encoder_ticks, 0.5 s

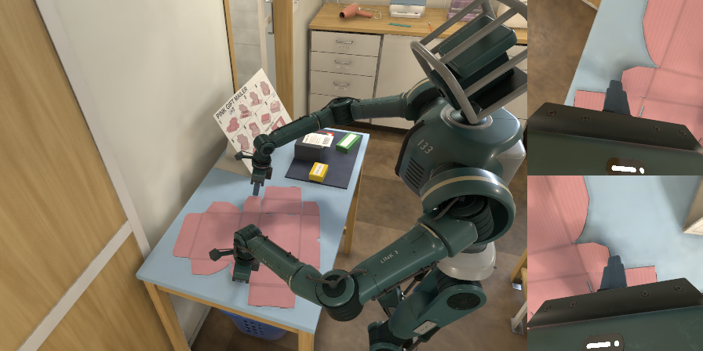R joints 67 24 -79 59 70 -68 30, 613 -166 38, 19 10 -98, 10 -99 -8, 0. L joints 65 35 -80 74 66 -68 45, 577 210 36, 21 -5 -98, 8 -99 7, 0. Torso joints 453. Base. Camera 317 850 1019, 19 -74 -65, -98 -20 -6
2811,2323,1147,2719,2843,1274,2387,0,2789,2445,1133,2886,2802,1271,2564,0,453,0,0,2048

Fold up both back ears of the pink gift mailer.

2824,2295,1146,2724,2867,1274,2408,0,2797,2407,1151,2878,2817,1261,2579,0,453,0,0,2048
